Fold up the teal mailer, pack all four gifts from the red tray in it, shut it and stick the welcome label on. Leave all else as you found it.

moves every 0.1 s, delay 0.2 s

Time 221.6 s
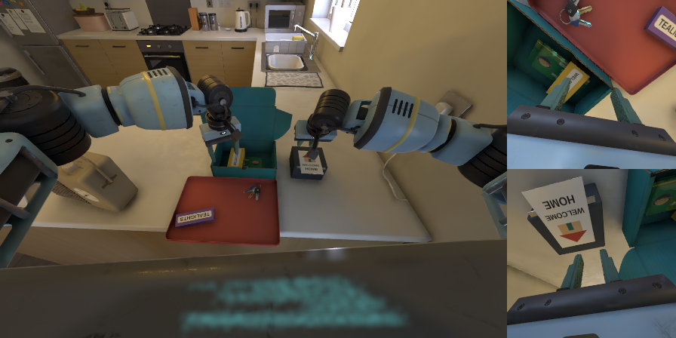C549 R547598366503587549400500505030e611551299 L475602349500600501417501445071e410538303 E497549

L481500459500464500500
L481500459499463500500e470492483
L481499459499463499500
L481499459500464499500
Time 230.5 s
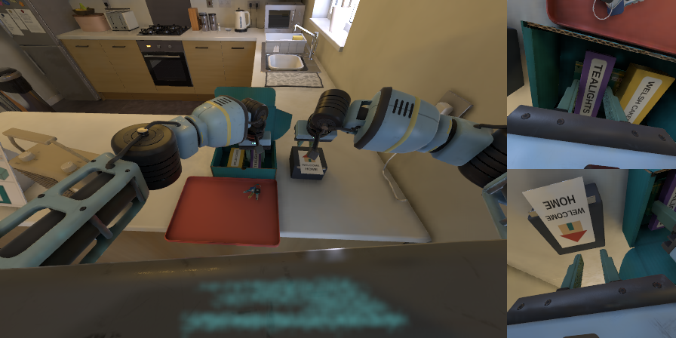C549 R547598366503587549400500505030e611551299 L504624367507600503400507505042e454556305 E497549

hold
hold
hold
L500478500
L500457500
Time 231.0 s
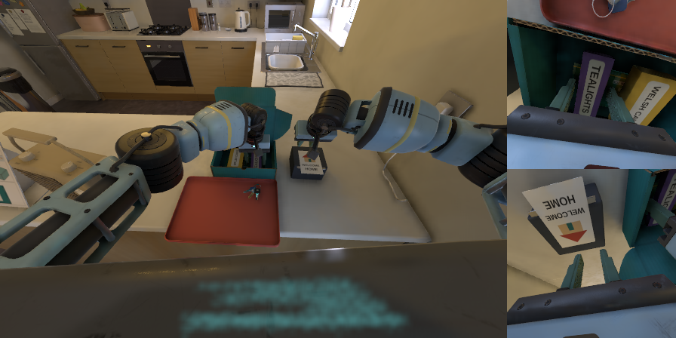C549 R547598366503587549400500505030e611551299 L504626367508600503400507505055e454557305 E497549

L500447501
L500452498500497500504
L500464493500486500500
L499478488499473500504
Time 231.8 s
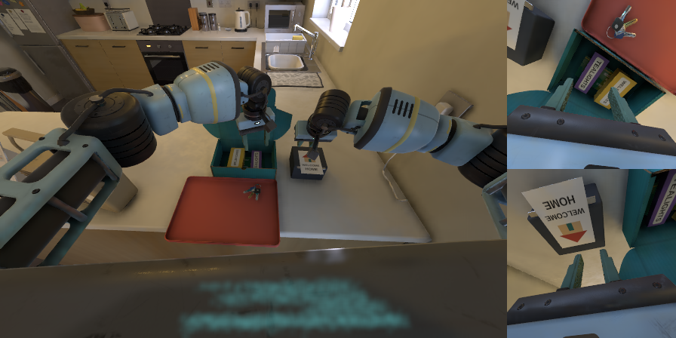C549 R547598366503587549400500505030e611551299 L504598361506600505409507460067e443540307 E497549

L500489484498465499500
L500490485498465499504
L500495484498465499500
L499496485499465499500
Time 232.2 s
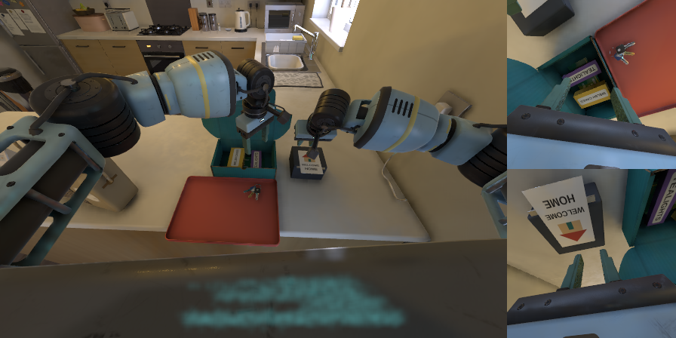C549 R547599367503587549400500505030e611551299 L504593355504600505441506420075e439535307 E497549

L500499485499465499500
L500502484499466500500
L500505484499466500500
L500507485499465499500
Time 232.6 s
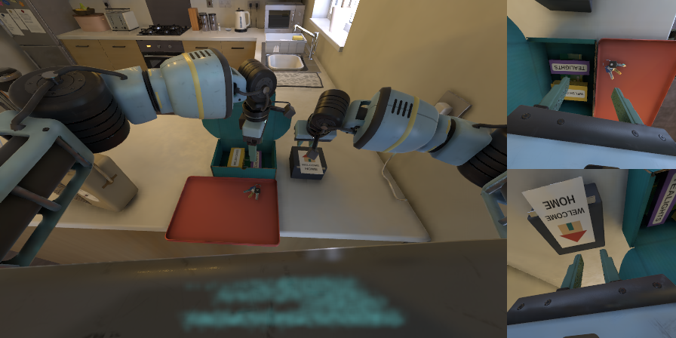C549 R547599366503587549400500505030e611551299 L504593348502600504488504401075e436533307 E497549

L500510485499465499500
L499512484498465499500e496498500
L500513484498465499500
L500513484499465499500
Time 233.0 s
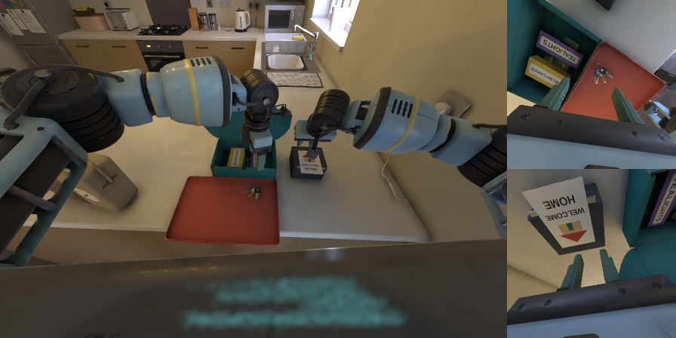C549 R547599366503587549400500505030e611551299 L504597341500600503539502408075e434532306 E497549

L500513484499465499500
L500513485499468500500
L500508491499480500500
hold
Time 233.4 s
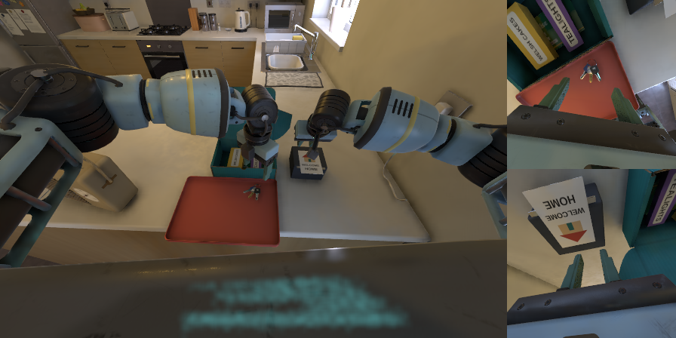C549 R547598366503587549400500505030e611551299 L504602334500600501578500438075e433533306 E497549

L500500500
L500500500500500500500
hold
L500504500500500500497
L499521502500501500500
L498539505500503500495
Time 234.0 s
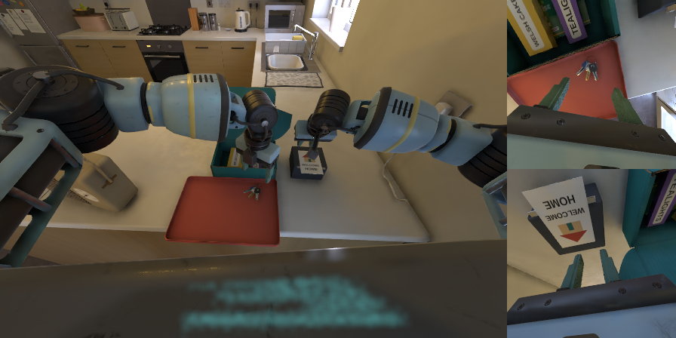C549 R547598366503587549400500505030e611551299 L504603333500600500582500443075e433533306 E497549

L498545505500503500500
L498542504500502500500
L499536502
L499530501
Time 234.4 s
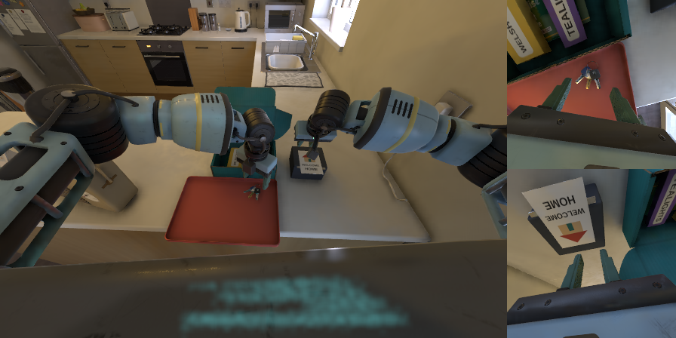C549 R547599366503587549400500505030e611551299 L503618335500600500581500441069e434543307 E497549

L500521500
L500515500
L500509500
L499509499500500500495
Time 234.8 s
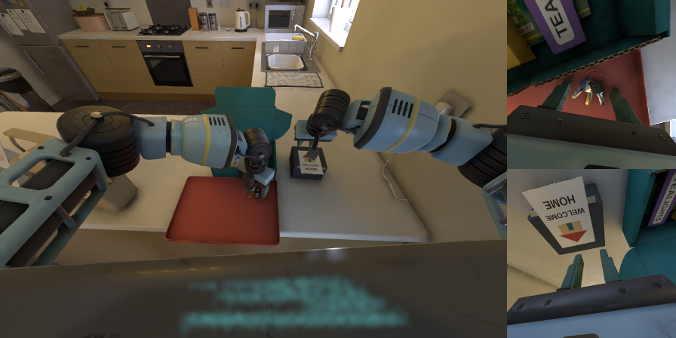C549 R547598366503587549400500505030e611551299 L503629336500600500580500441068e436548307 E497549

hold
L499508499501500502495
hold
L498508500500500501495
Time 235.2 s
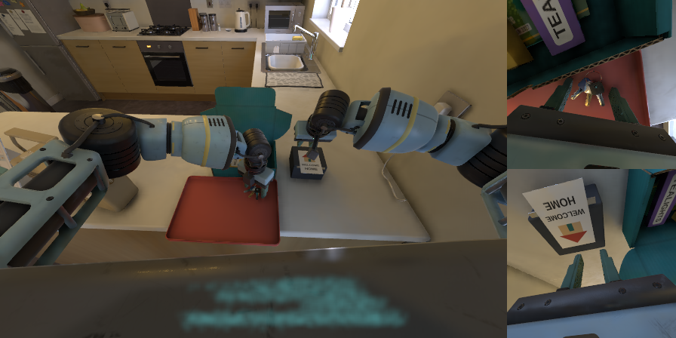C549 R547599366503587549400500505030e611552299 L503629336501600500580499440060e435549308 E497549

hold
L497508501501500501495
hold
L497508501501500501495
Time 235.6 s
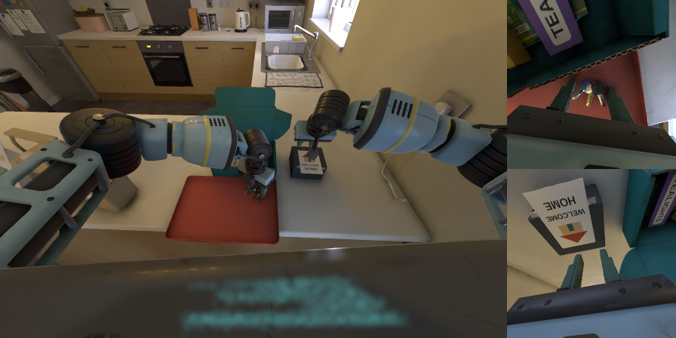C549 R547599366503587549400500505030e611551299 L503629336501600499580499440051e435549308 E497549

hold
L497508501501500501495
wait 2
L497499501
L497489501
L498475501
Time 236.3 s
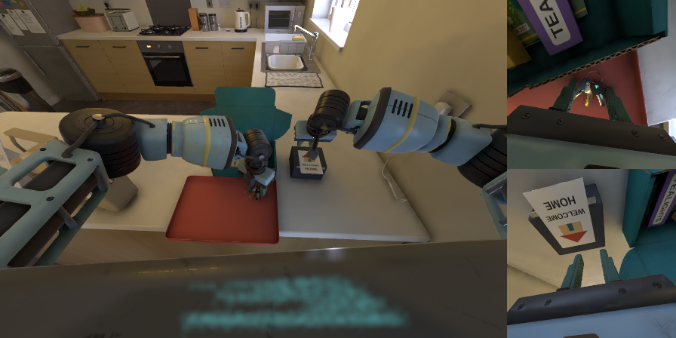C549 R547599366503587549400500505030e611552299 L503629336501600500580499440050e435549308 E497549

L500465500e498476499
L501460499
L500458499
L500458500
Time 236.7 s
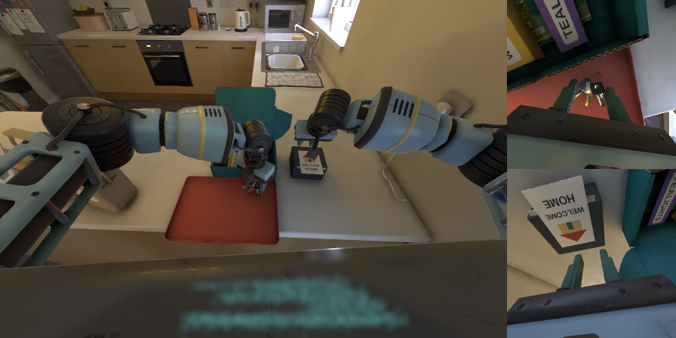C549 R547598366503587549400500505030e611551299 L503618336501600501580500440050e434540307 E497549

L499461501499502500500
L496476506499514501500
L493493511500526501500
L492501514500533501500
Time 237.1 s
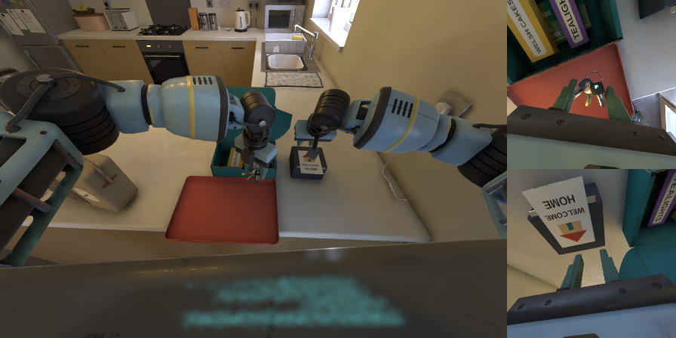C549 R547598367503587549400500505030e611551299 L502601336501600500578500437050e432532306 E497549

L492502515500534501500
L492501515499534500500
L492502515499534500500
L491502515500535500500
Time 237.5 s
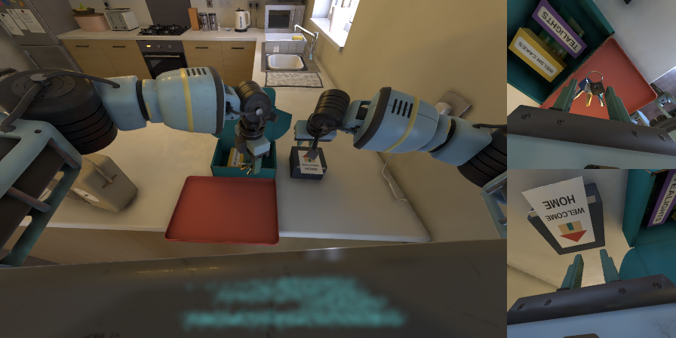C549 R547599366503587549400500505030e611551299 L499601342500600500540500408050e431535307 E497549

L491502514500535501500
L492501514500534501500
L493501514500534501500
L492501514500534500500
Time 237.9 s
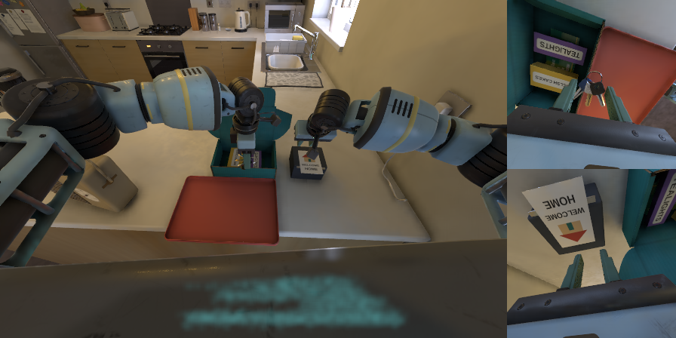C549 R547598367503587549400500505030e611551299 L495601348500600500490500400050e431537307 E497549

L491501514499535500500
L491501515499534501500
L492502515500534501500
L492502514500535501500
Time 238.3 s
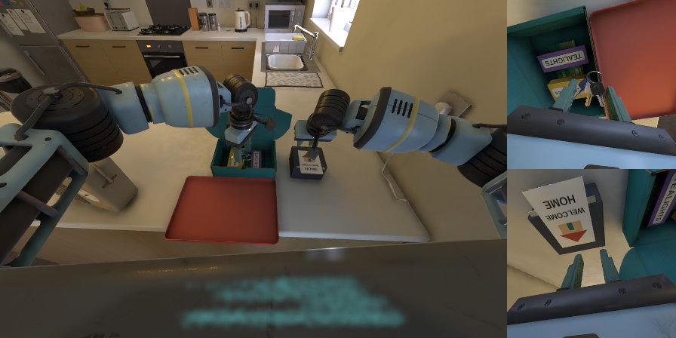C549 R547599367503587549400500505030e611551299 L492602354500600500443500418050e431539307 E497549

L492501514500535500500
L492500514500534500500
L491501515500534501500
L492501515500535501500
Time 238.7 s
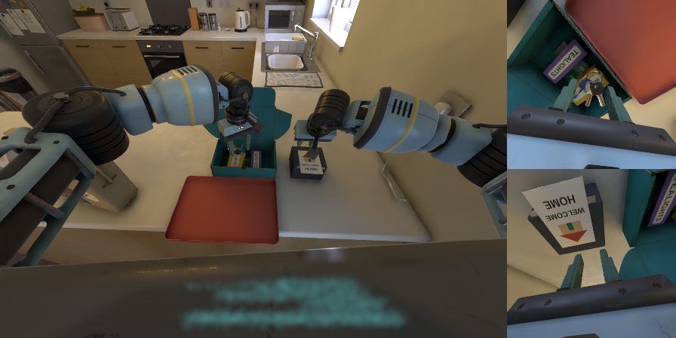C549 R547599367503587549400500505030e611551299 L488602361500600500410501456050e432541307 E497549

L493501513499532501500
L495501508500520500500
L498501503500508500500
L500500500
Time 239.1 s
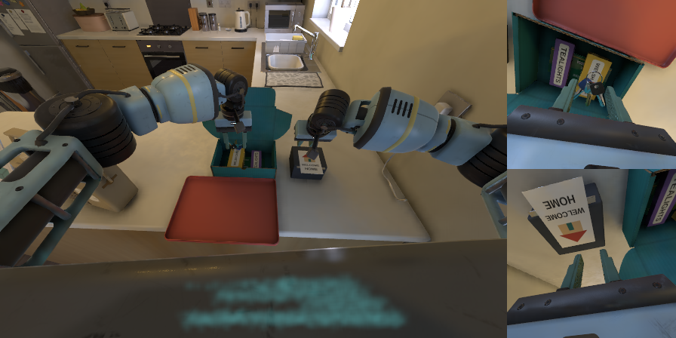C549 R547599367503587549400500505030e611551299 L485603366500600500400500502050e435542307 E497549

hold
hold
hold
L500513502
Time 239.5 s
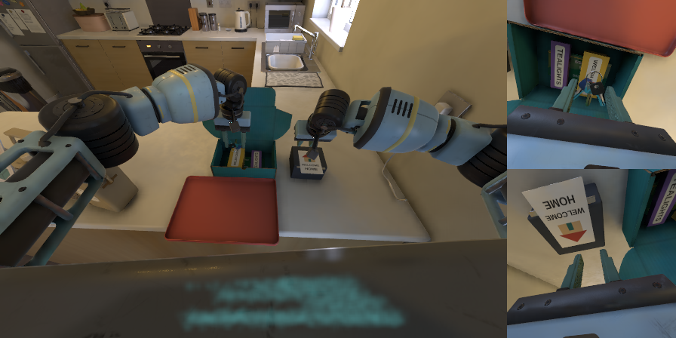C549 R547599367503587549400500505030e611551299 L485603367500600500400500505050e435542307 E497549

L500526503
L500531503
L500526502
L500521500
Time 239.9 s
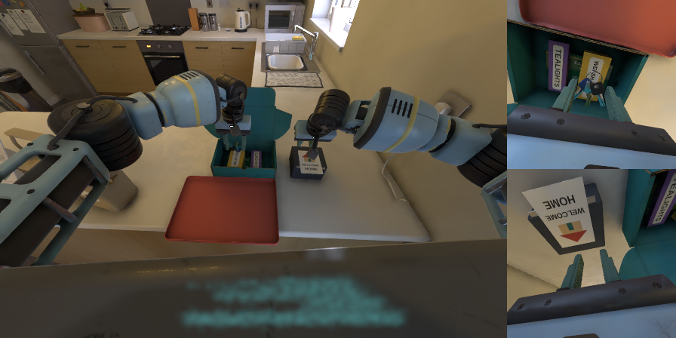C549 R547599366503587549400500505030e611551299 L485610367500600500400500505050e437547307 E497549

L500517500500500500515
L500509500
L500503500
hold
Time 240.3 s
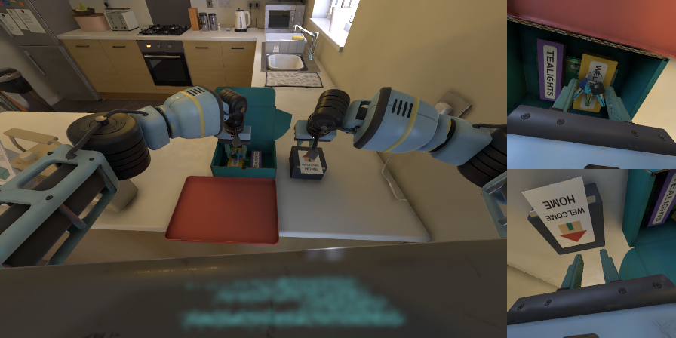C549 R547599367503587549400500505030e611551299 L485618368500600500400500505058e439551307 E497549

L499500500
hold
hold
hold
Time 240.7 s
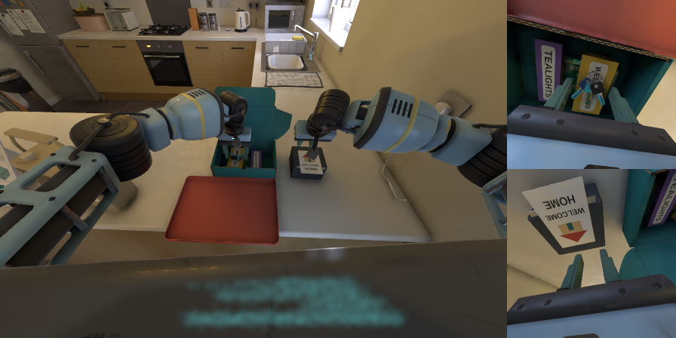C549 R547599367503587549400500505030e611551299 L485619368500600500400500505065e438551307 E497549

L500485500
L500469500
L500461500
R500499500499502502505 L499466499499497499500
R499496501495512508500 L491474502497486495500
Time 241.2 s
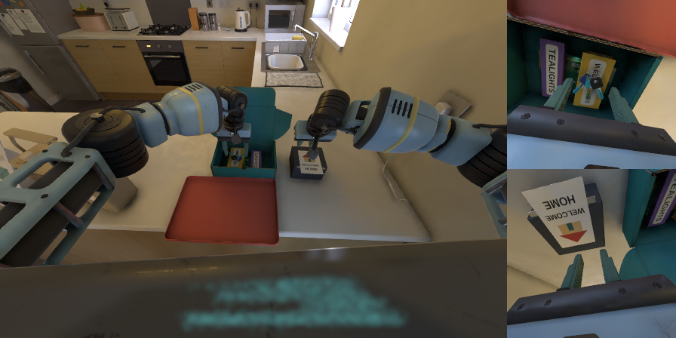C549 R547598367503587549400500505030e611551299 L485610368500600500400500505065e437546307 E497549

R498491503492523515505 L483482504495474492500
R496489504490528519500 L479486505494468490500
R497489504490529519505 L479486505494468489503
R497488504490530519500 L479486505494468489500
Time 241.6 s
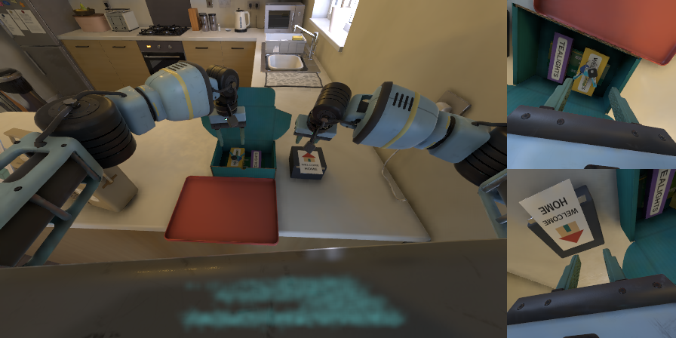C549 R547596367499591542405486528040e609552300 L480600369509600496403508479065e430542307 E497549

R496488503490529519505 L480486505494468489500
R496488504490529519500 L480486505494468489500e471496494
R496488505490529519505 L479486506494468490500
R496487505490529520500 L479486507494468490500
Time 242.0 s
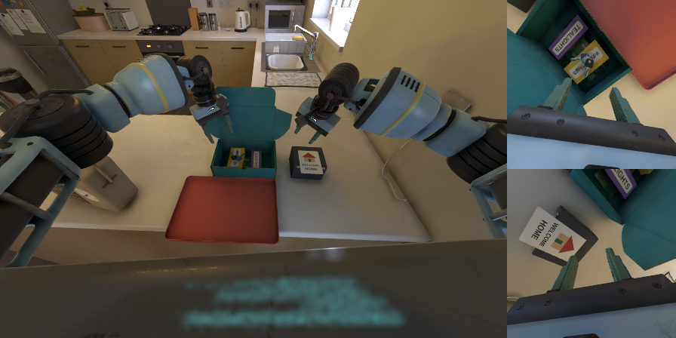C549 R545591369488595530433470568050e608552301 L471593371527596495426518435068e418542305 E497549

R496487505490529520505 L480486507494467489500
R496487505490529519500 L479486507495468489500
R495487505490529519505 L478486507494468489500
R495486505489529519500 L478485508494467489500
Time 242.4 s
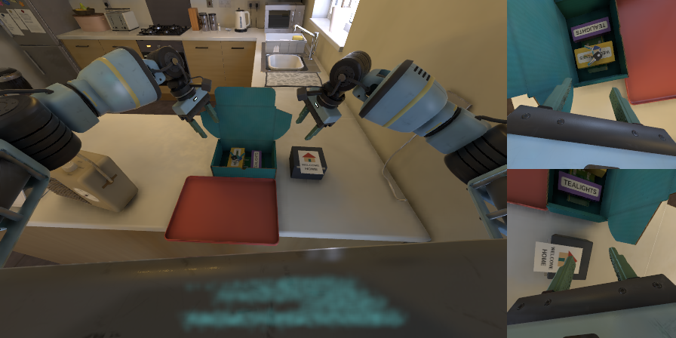C549 R543586371472593525478469593060e608554301 L462587374542591503468518407068e406541301 E497549

R496487506490529519505 L479486508494468490503
R497486507490529520500 L478485508494468490500
R497487506491527519500 L479486508495470490500
R498492504494517511500 L486491505497481493500
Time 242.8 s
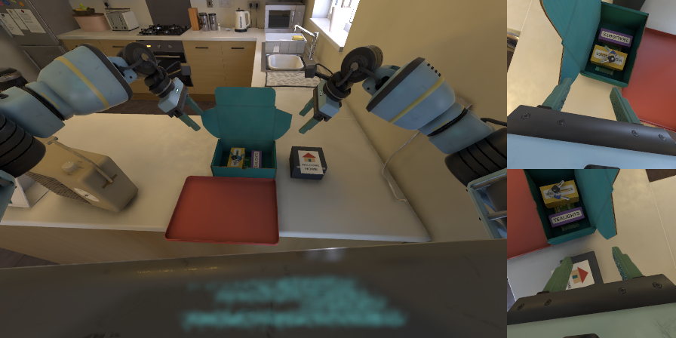C549 R542580373457586527527484595070e610555299 L453581378550585518517510402071e395540296 E497549

R499497501498506504500
R500500501 L500500501500499500500
R501501501500500500500
R500500500
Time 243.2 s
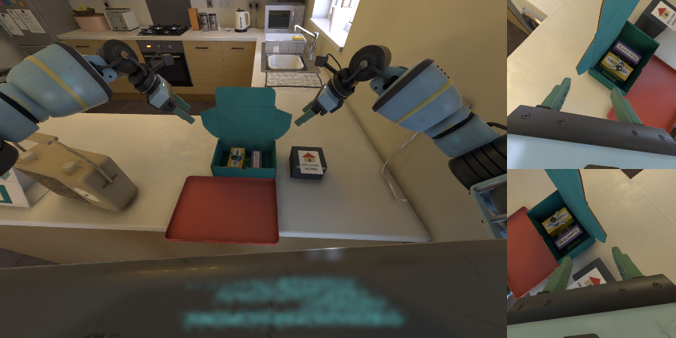C549 R541577375451582530548496588070e611556299 L448578379552581526539504408071e391540293 E497549

R499501500 L501502500
R494509504499500500500 L505509503499500500500
R489519508498500500500 L511516507498500500500
R486524510498500500500 L514520510497500500500
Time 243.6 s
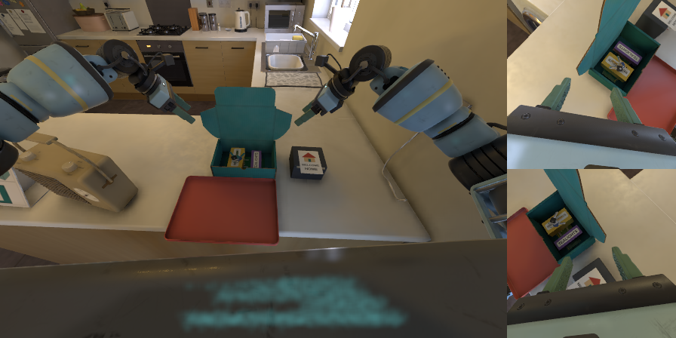C549 R541577375451582530548496588070e610557299 L448578380552582526540504408071e392541294 E497549

R487524511498500500500 L514520511497500500500
R487522510498500500500 L514519510498500500500
R487521509498500500500 L513518508498500501500
R492513505 L507511505
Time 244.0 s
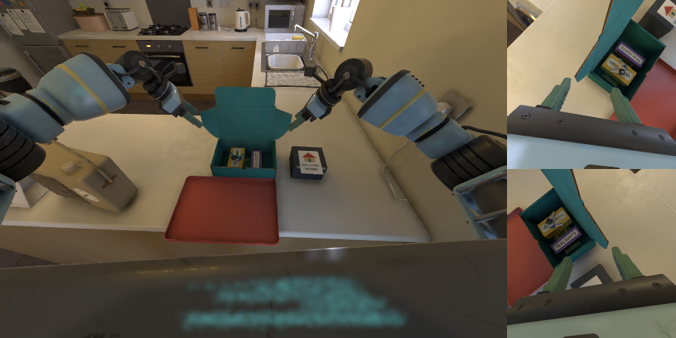C549 R535587379451583527548500588070e603560302 L454586384552582523540500408071e401544299 E497549

R498505502
R500500500 L500500500
R500500499500500500496 L500500499500500500496
L500501500
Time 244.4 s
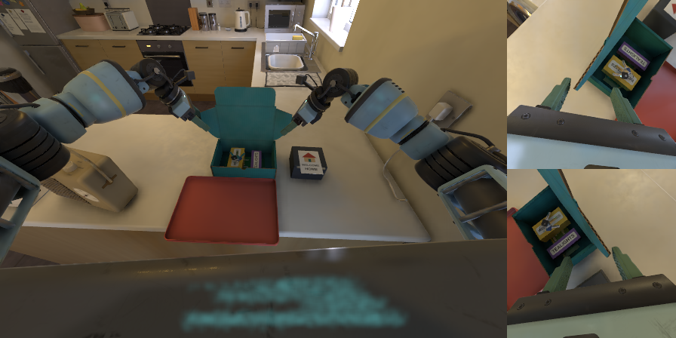C549 R532592381451583526548501588070e601562304 L457590385551583522540499408071e404545300 E497549

R500500500500500500496 L500501501500500500496
hold
R500500500500500500496 L500500500500500500496
hold
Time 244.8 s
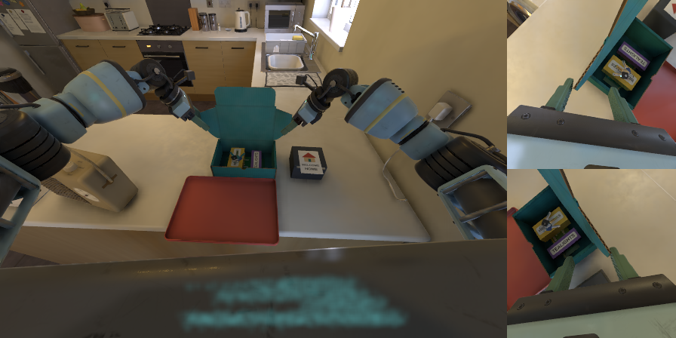C549 R532592381451583526548501588062e601562304 L457591386551583522540499408063e404546300 E497549

R500500500500500500496 L500500500500500500496
hold
R500500500500500500496 L500500500500500500496
hold
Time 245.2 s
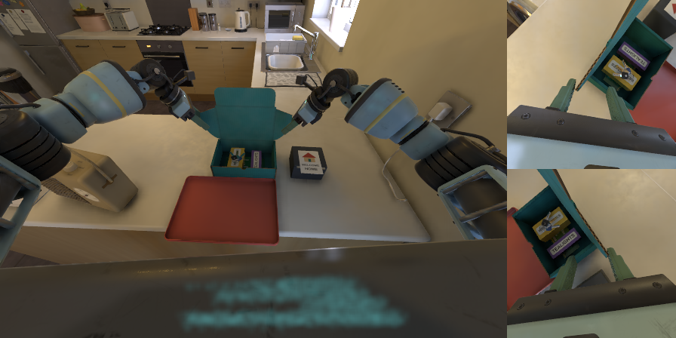C549 R532592381451583526548501588054e601562304 L457591386551583522540499408055e404546300 E497549

R500500500500500500496 L500499499500500500496
hold
R500500500500500500496 L500500500500500500496
hold
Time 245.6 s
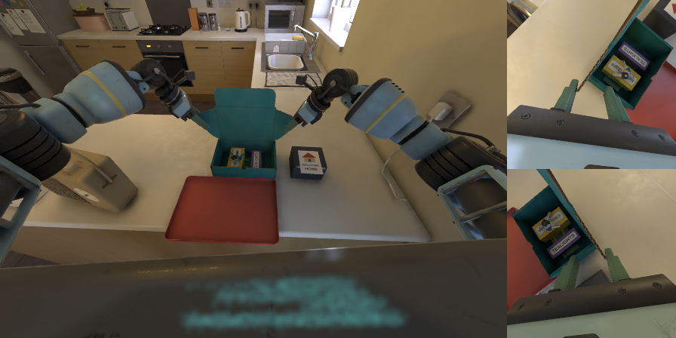C549 R532592381451583526548501588046e601562304 L457590385551583521540499408047e404546300 E497549

R500500500500500500496 L500500500500500500496
L500500500
R500500500500500500496 L500500500500500500496
hold
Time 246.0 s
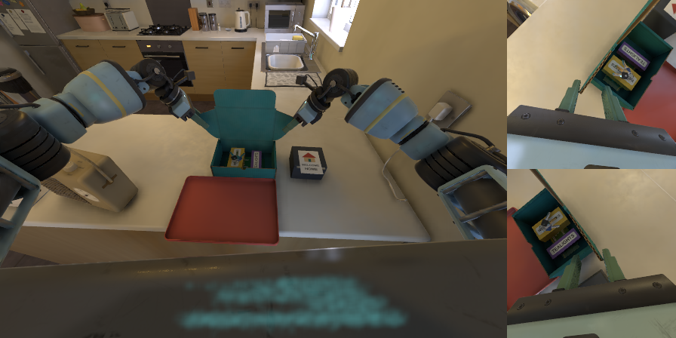C549 R532592381451583526548501588039e601562304 L457590385551583521540499408039e404546300 E497549

R500500500500500500496 L500500500500500499496
hold
R500500500500500500496 L500500500500500500496
hold
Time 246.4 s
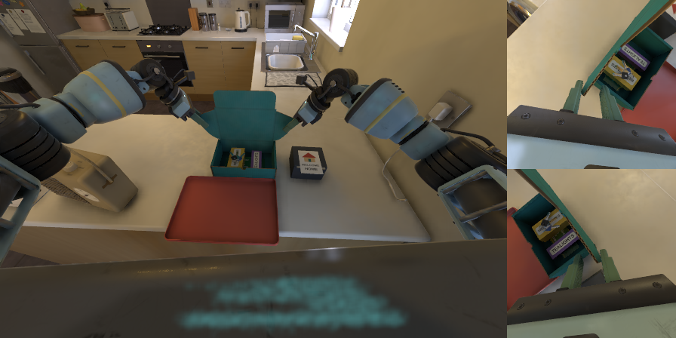C549 R532592381451583526548501588031e601562304 L457590386552583522540499408031e404546300 E497549

R500500500500500500496 L500500500500500500496
hold
R499499499500500500496 L500500500500500500496
hold
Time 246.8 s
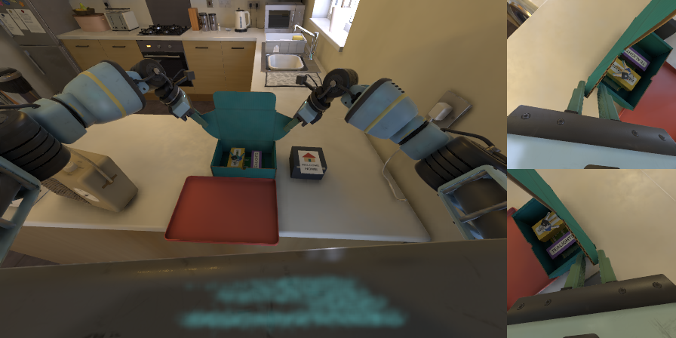C549 R532592381451583526548501588023e601562304 L457590386552583522540499408023e404546300 E497549

R500500500500500500496 L500500499500500500496
hold
R500500500499500500496 L500500500500500500496
hold
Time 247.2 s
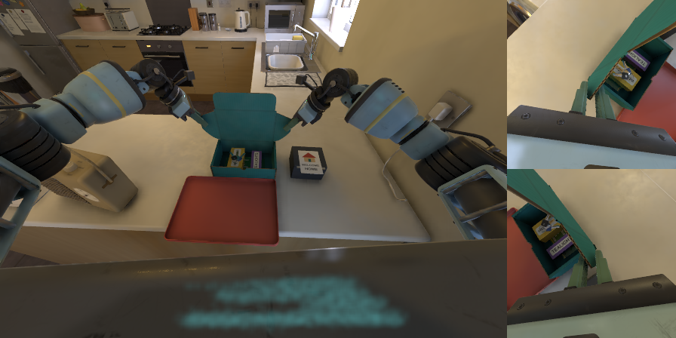C549 R532592381451583526548501588015e601562304 L457590385552583522540499408015e404546300 E497549

R500500500500500500497 L500500500500500500497
hold
R501501500500500500497 L499500500500500500497
hold
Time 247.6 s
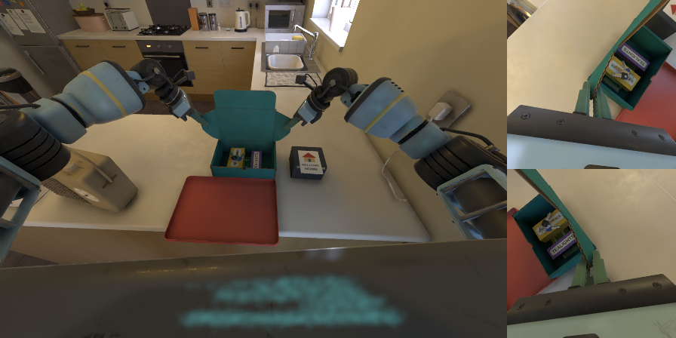C549 R532592381451583526548501588007e600561304 L457590385552583521539499408007e404546300 E497549

hold
hold
R498501496499514500500 L500501497500486501497e484491493
R495501492499526499500 L504501493500473501500
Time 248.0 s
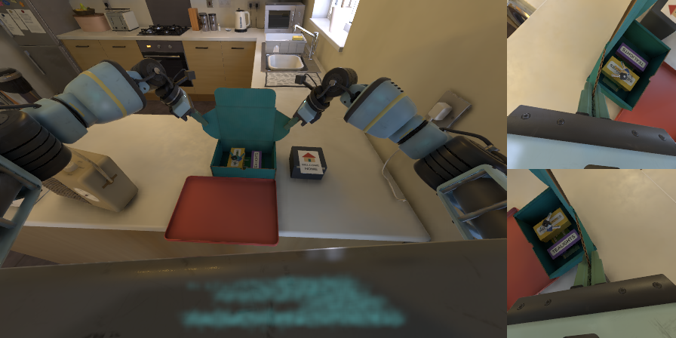C549 R532591381450583526547501588003e600561304 L458590385552583521538499408003e404546301 E497549

R492502489499530499500 L506501489501469501500
R491502490499531500500 L507501489501470501505
R490502492500530500500 L508501492501471500500
R489502493500528500500 L510500494500472500500
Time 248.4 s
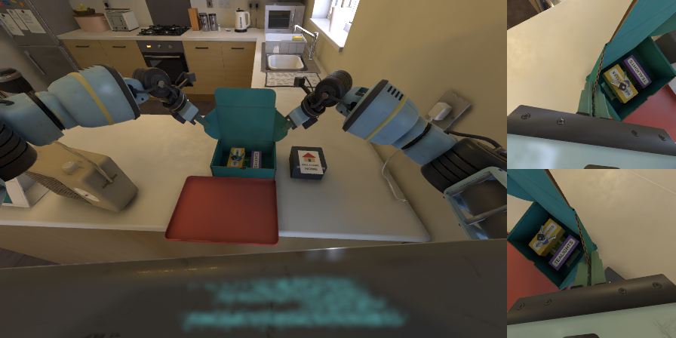C549 R529591378465583544578500562003e603562303 L460590382539583541572500431002e395539296 E497549

R488502494500528501500 L512501494501472500500e510489504
R486502494500530501500 L513501493501470500500e514495507
R485503494502530501500 L514501493503470499500
R485504495504529501500 L515502494504471499500
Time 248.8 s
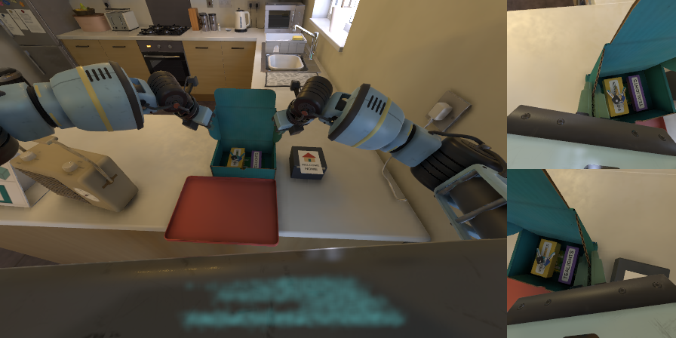C549 R524592375487582556597499523002e596562306 L464591378518582555595500469002e398534297 E497549

R488509491510521502500 L511507490510479498500
R493516485518510501500 L507514485518491498500
R496519482520502500500e509518492 L504517483520499499500e490516497
R498518487515499500500 L503516487514502500505e495511499
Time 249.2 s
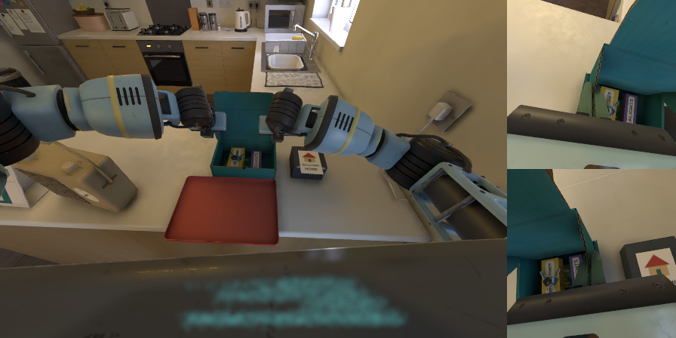C549 R520594371506571570600500491002e589566307 L467593374501570571600499500003e401536299 E497549

R498515491510498500500e507505497 L503514492509502501500e499506501
R498515493508498500500e505494501 L503513494508502501500e502505502
R495515492507497500500e501474507 L503513494508502501500e503506502
R498514493506497500500e497458511 L503512495507502501500e504506502
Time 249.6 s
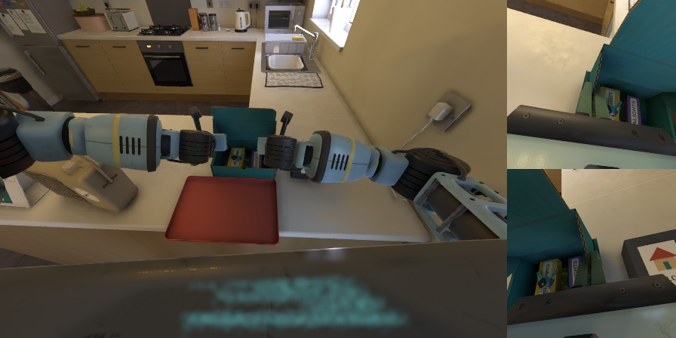C549 R520599367507554584600500492003e592568306 L467598370502554584600498499003e399539298 E497549

R500511496503498500500e497467508 L504508497
Re499487503 L504505499
hold
hold
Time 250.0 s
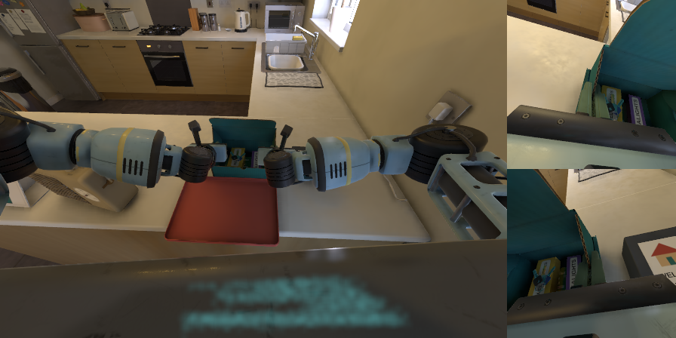C549 R520602365507547588600500492003e591556309 L467601368503547588600497498003e400541298 E497549

L501500501500500500500
hold
hold
hold
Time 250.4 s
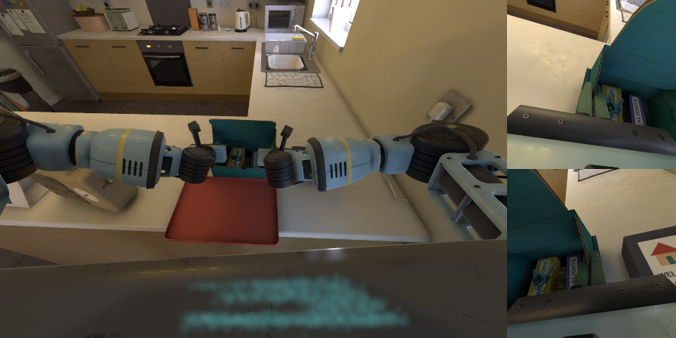C549 R520602365506547588600500493002e590556309 L467601368503547588600497498002e399542298 E497549

L500500500500500500500
hold
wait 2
L501500501500500500518
hold
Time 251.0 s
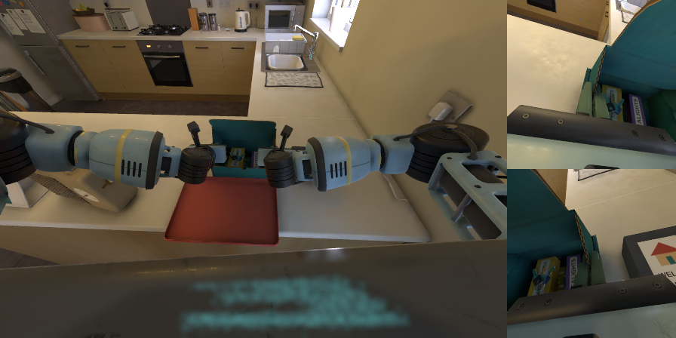C549 R520602365506547588600500493002e590556309 L467601367503547588600497498002e398542298 E497549

hold
hold
hold
L500496492499501502500
